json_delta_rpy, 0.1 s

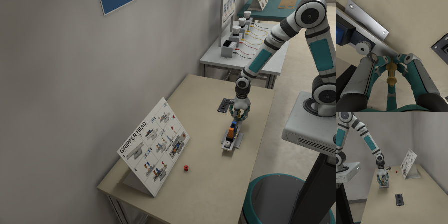R 419 51 84, 0 0 -100, -14 -99 0, 21, tips 0 -18 146, 18 -6 146, 11 15 146, -11 15 146, -18 -6 146. Base. Camera 115 1068 1004, 49 -59 -64, -82 -57 -9

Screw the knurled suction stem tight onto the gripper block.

{"arm": {"rotation": {"roll": 0.0, "pitch": 0.0, "yaw": -11.4}, "grip": 0.04}}
